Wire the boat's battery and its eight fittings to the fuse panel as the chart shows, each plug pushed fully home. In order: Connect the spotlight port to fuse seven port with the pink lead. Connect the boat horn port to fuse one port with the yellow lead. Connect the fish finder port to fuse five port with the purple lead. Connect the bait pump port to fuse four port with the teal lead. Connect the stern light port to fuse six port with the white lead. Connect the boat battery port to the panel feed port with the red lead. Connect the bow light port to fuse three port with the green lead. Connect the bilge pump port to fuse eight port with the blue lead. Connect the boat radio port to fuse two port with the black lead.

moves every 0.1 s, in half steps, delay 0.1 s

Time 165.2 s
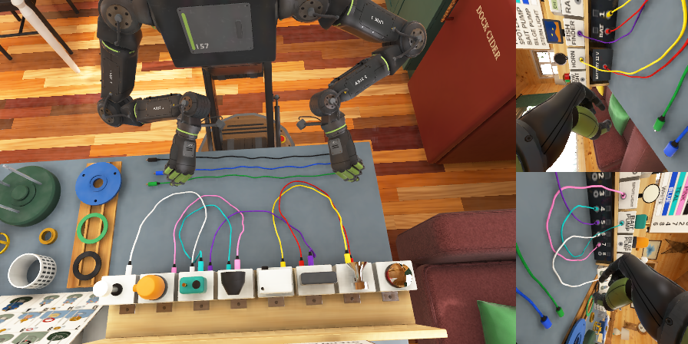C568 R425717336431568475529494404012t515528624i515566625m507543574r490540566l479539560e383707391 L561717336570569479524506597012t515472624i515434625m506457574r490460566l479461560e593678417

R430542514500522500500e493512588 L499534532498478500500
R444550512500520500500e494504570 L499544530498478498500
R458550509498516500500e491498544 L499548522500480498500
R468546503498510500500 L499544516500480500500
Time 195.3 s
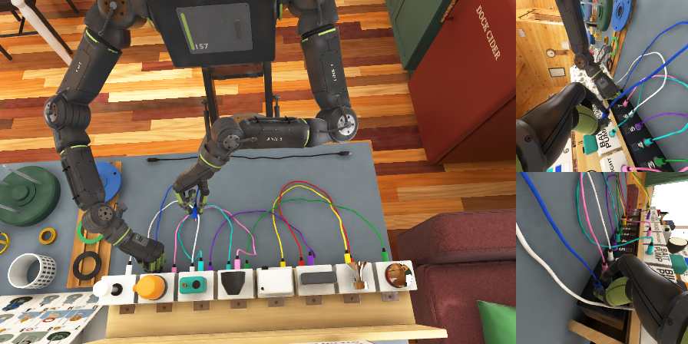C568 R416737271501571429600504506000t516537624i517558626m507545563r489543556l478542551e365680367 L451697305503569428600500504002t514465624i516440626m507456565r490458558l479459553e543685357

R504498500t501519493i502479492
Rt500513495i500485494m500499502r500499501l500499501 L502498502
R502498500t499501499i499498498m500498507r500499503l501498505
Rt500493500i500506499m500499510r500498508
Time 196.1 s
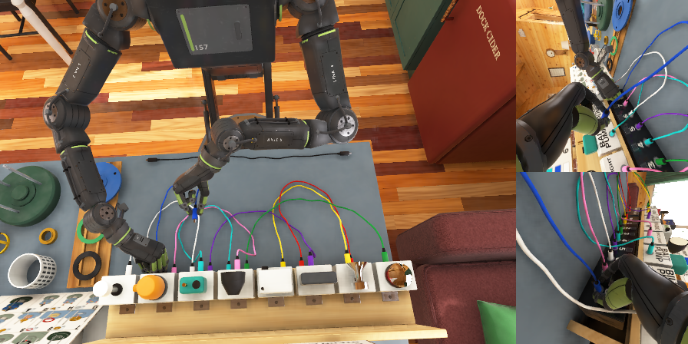C568 R416737270501570429600504505012t515528624i515566625m507543571r490540564l479539558e365680368 L451697304503569428600500504002t514465624i516440626m507456565r490458558l479459553e543685357

Rt500501500
R502496506m499500502
R502492510
R499486516m500500501
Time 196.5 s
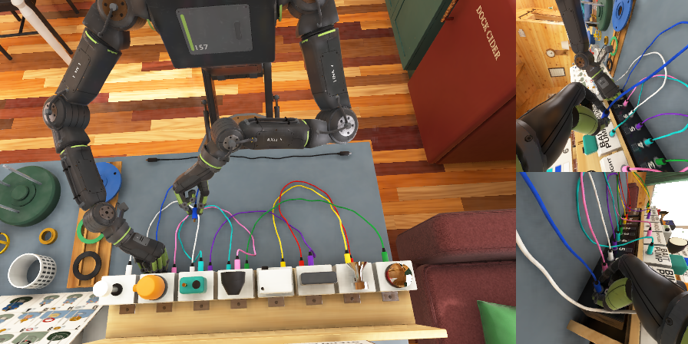C568 R416737271501570428600504505013t515527624i515566625m506543573r490540566l478539560e365680368 L451697304503569428600500504002t514465624i516440626m507456565r490458558l479459553e543685357

R497478524 L500498502
R495466538 L496498502
R488456550e455462529 L494498502
R482444561 L490496500
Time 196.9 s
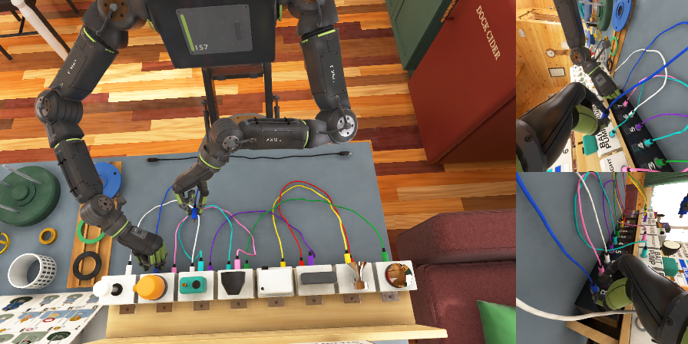C568 R415732276500570428600504505012t515528624i515566625m507543574r490540566l478539560e359677372 L451697304503569428600500504002t514465624i516440626m507456565r490458558l479459553e543685357

R478432567 L488498500
R474432569 L482498497
R468432567 L474498495
R456440561 L460498491
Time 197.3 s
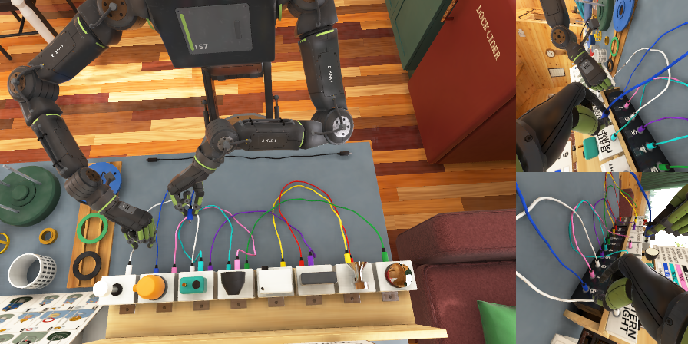C568 R410719290500570428600505505012t515528624i515566625m507543574r490540566l478539560e347665382 L447697303503569428600500504002t514465624i516440626m507456565r490458558l479459553e540685356

R446448550 L448500486
R445458538 L447506474
R453470526 L453512460t501495499i501507498m500500501
R469480515 L470520447t501493498i501508497
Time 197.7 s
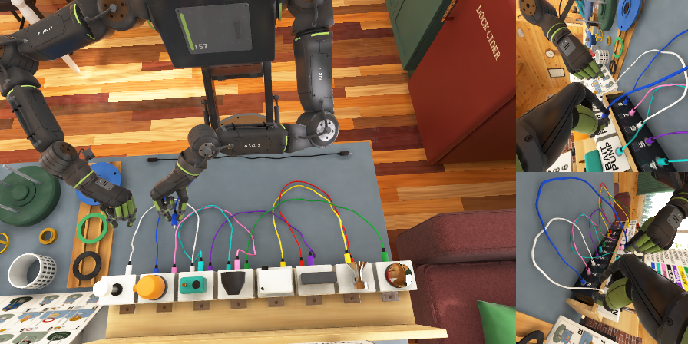C568 R398708301500570428600504505012t515528624i515566625m507543574r490540566l478539560e339653395 L437698299503569428600500504002t514465624i516440626m507456565r490458558l479459553e529683353

R484490509 L486526438t501492498i501509497m500499499r500499499l500500499
R494494504 L500528434t501490497i501510497
L504524440t501488496i501510496m500499498r500499498l500499499
L504518454t502487496i502512496l500499499
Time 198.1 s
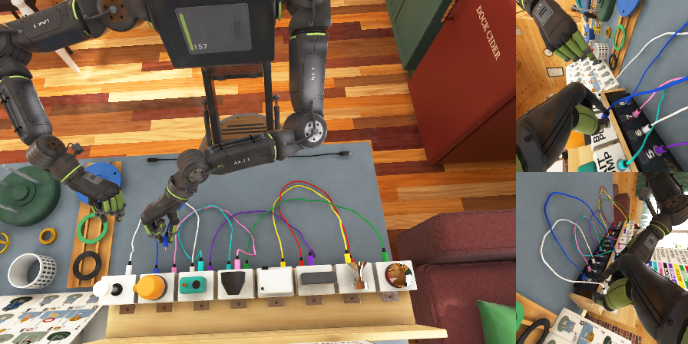C568 R393706303501570428600504505012t515528624i515566625m507543574r490540566l478539560e338650398 L432704286503569428600499504002t513465624i516441625m507455564r490457557l478459552e522681351

L505510466e492478486
L505504478t503490497i502510497m500500499e499474484
L504502488t502494498i500506498e498482490
L504500498500500500500t502495499i500505499m500501501r500500501e496490494
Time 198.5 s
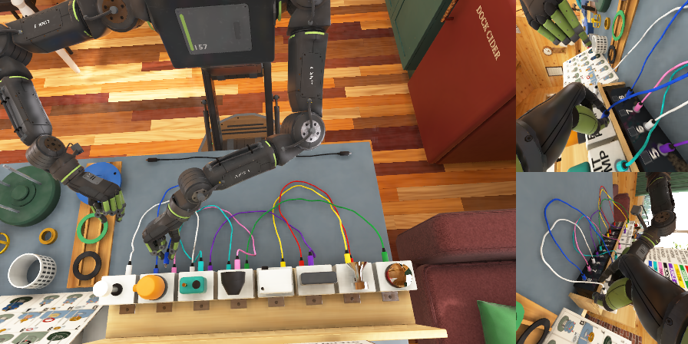C568 R393706303501570429600504505012t515528624i515566625m507543574r490540566l478539560e338650398 L432707277503569428600500504002t513465624i517441625m507455563r490457556l478458551e521677349

Lm500501502r500501501l501501501
L502496502i501505498r500501502
Lm500500502l501501502
hold
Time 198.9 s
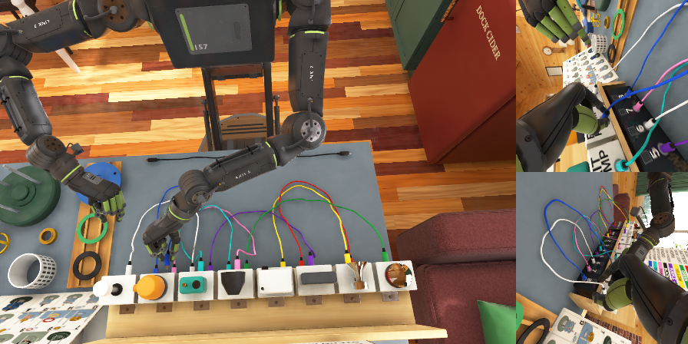C568 R393705303501570428600504505012t515528624i515566625m507543574r490540566l478539560e338650398 L433707277503569428600500504002t514465625i516441625m507456564r490458557l479459552e521675348

hold
hold
L498500498508496500500t501493498i501507498
L494502494512494502500t502488496i502511496l500500499e478480491
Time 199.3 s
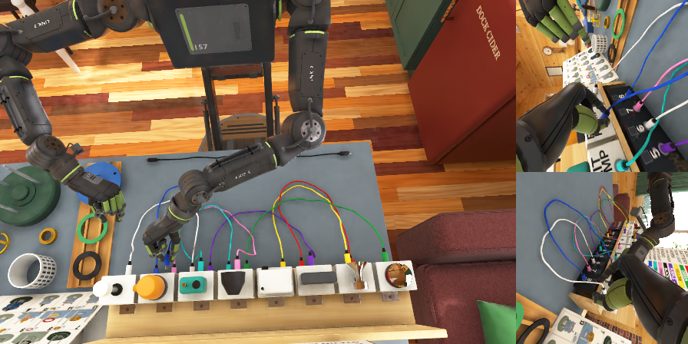C568 R393706303501570429600504505012t515528624i515566625m507543574r490540566l478539560e338650398 L433707277503569428600500504002t514465625i516441625m507456566r490458558l479459553e521675348

L494500492508496502500t502487496i502512496m500500498r500499498l500499499
L496500492504498500500l500499498e486480492
L498500492m500499498e488480492
L498498492e490482494
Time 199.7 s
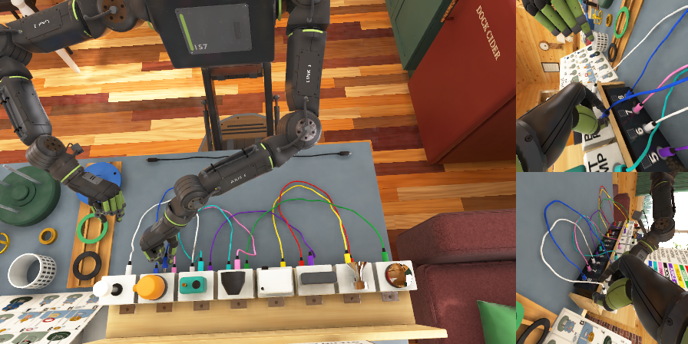C568 R393706303501570429600504505012t515528624i515566625m507543574r490540566l478539560e338650398 L431708275505574432600500507001t514464624i517441625m507456564r490457557l478459552e518671347

L500498494e494484496
L504496496e498484494
hold
Lt501486495i501513495m500500499r499500499
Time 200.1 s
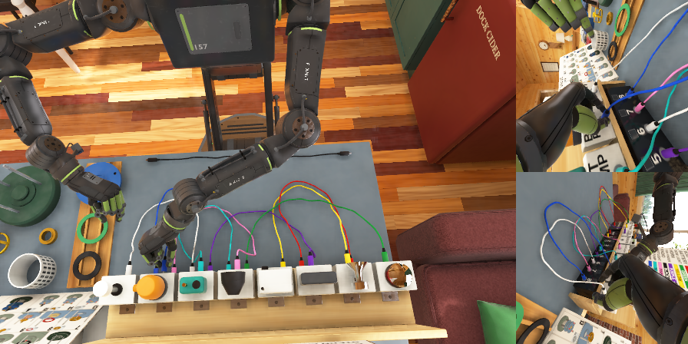C568 R393705303501570428600504505012t515528624i515566625m507543574r490540566l478539560e338650398 L431708273505574433600500507002t514465624i517441625m507455563r490457557l478458551e517668345

Lt502483494i502516494
Lt502486495i502513495
Lt502484494i503515494
Lt503478492i504520492
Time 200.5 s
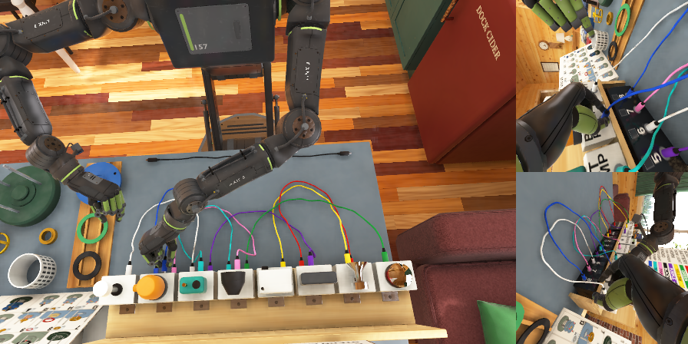C568 R393706303501570429600504505012t515528624i515566625m507543574r490540566l478539560e338650398 L431708273505574433600500507001t514464624i516441625m507455562r490457556l478458551e517668345

L504498500t503475489i504524489
L502498498t503477490i501522490e498490498
L500498498t504475490i499523489e494484494
L504498494t506472488i503526487e496484494
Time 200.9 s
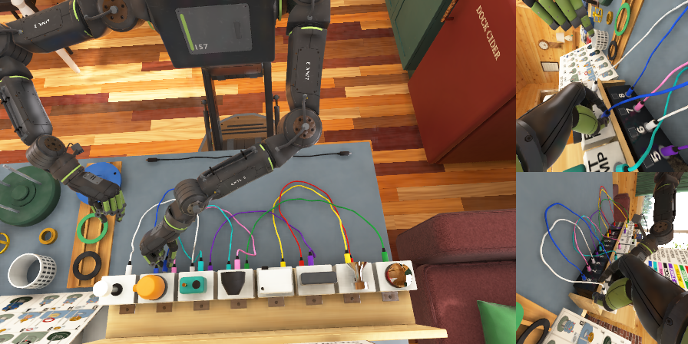C568 R394705303501570428600504505012t515528624i515566625m507543574r490540566l478539560e338650398 L431708273505574433600500507000t513464624i518442625m507455562r489457556l478458551e518667345

L506498490t506471487i504527487e496486496
L508498488e496484496
L508498486e496484496
L511500484e496486496
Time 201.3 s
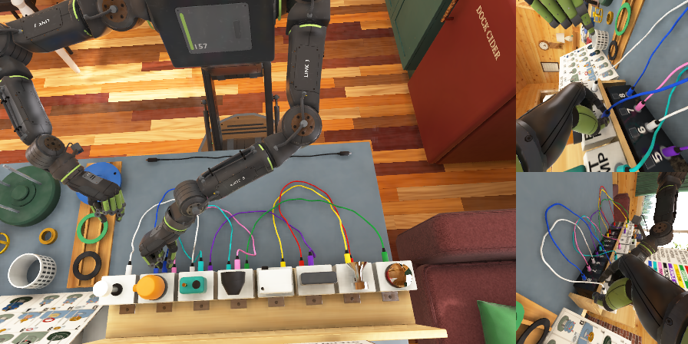C568 R393705303501570428600504505012t515528624i515566625m507543574r490540566l478539560e338650398 L431708272504574433600500506000t513464624i517442625m507455562r489457556l478458551e518664344

L511500484
L511498482
hold
hold
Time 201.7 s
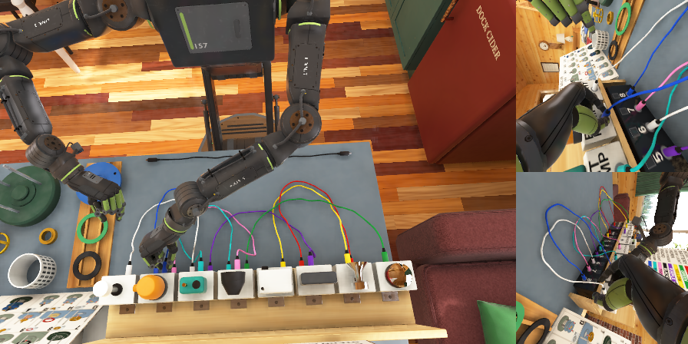C568 R393705303501570428600504505012t515528624i515566625m507543574r490540566l478539560e338650398 L431708272504574433600500506000t515464624i517442625m507455562r489457556l478458551e517662343

hold
hold
hold
hold
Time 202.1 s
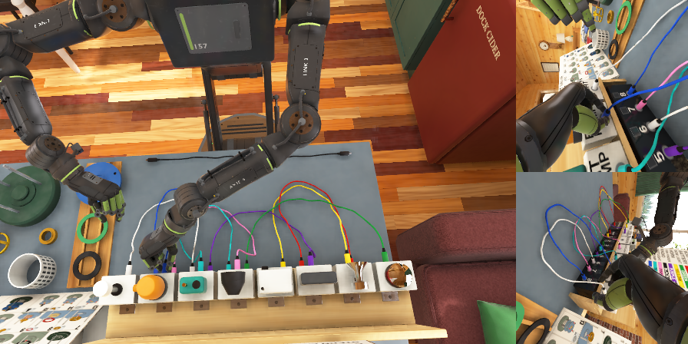C568 R393705303501570428600504505012t515528624i515566625m507543574r490540566l478539560e338650398 L431708271504574433600500506000t514463624i517442625m507455562r489457556l478458551e517662343

L508500494
L504498498
L502498500
L502498502t504478491i503521490
L502498502t501492498i501507498
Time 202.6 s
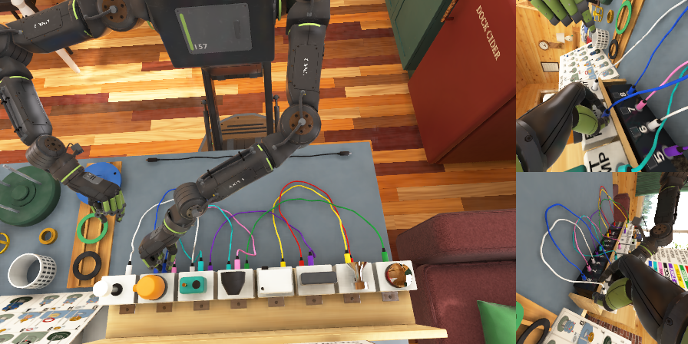C568 R393706303501570429600504505012t515528624i515566625m507543574r490540566l478539560e338650398 L431708271504574433600500506000t514463624i517442625m507455562r489457556l478458551e517662343

Lt500501500i500499500
Lt501503500i501497500
Lt500504500i500495500
Lt500507500i499493500m500501505r500502504l500500503
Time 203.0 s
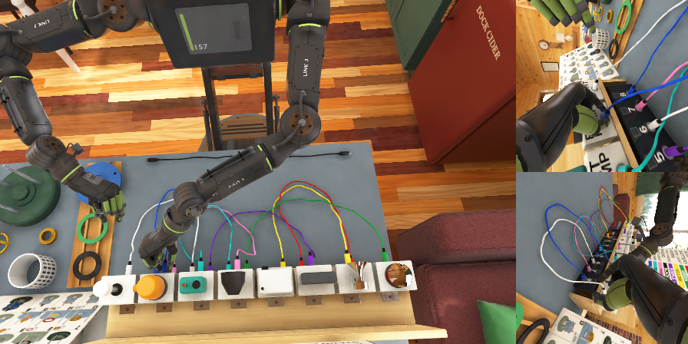C568 R393705303501570428600504505012t515528624i515566625m507543574r490540566l478539560e338650398 L431708271504574433600500507004t514466624i517440625m507455562r489457556l478458551e517662343

Lt501506500m500502507r500501504l500501503
Li499498500m499501508r500502507l501502506
Lm499500506
Lm500500502r500501505l500500503
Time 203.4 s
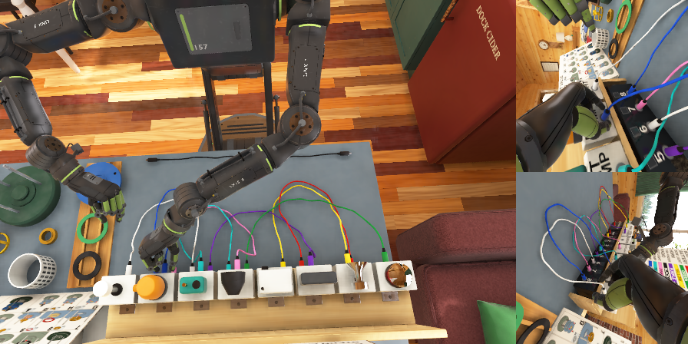C568 R393706303501570429600504505012t515528624i515566625m507543574r490540566l478539560e338650398 L431708271505574433600500507012t515472624i516433625m507457569r490459561l478460555e517662343

Lm500500502r500500502l500500502
Lm500500502r500500502
hold
Lm500500502l501500501
L502494506
L502492510
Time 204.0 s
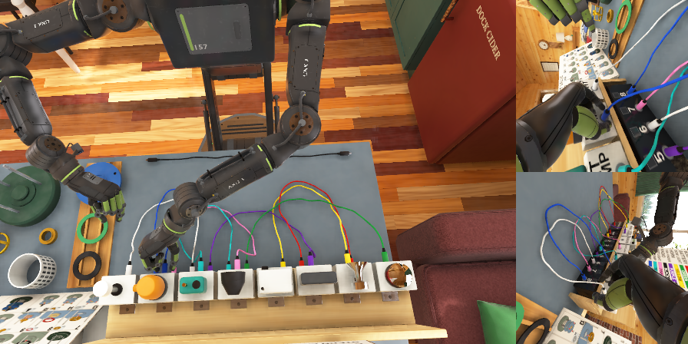C568 R393706303501570429600504505012t515528624i515566625m507543574r490540566l478539560e338650398 L431708271505574433600500507013t515473624i516434625m506457574r490460566l478460559e517662343

L501486516
L503482526498498500500
L505476542498494500500
L506470556500492500500
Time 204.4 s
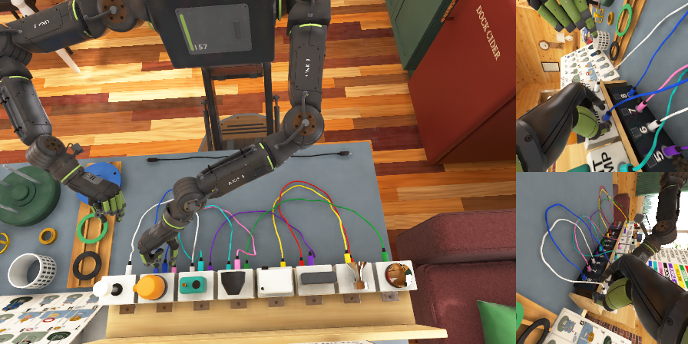C568 R393706303501570429600504505012t515528624i515566625m507543574r490540566l478539560e338650398 L431706274505573432600500507012t515473624i516434625m506457574r490460566l479460559e519662343

R502496504 L510462570500490500500
R502498506500502500500 L515462579498486500500
R504498512500506500500 L523468583498480500500
R505498520500512500500 L535476579500478500500e520508503
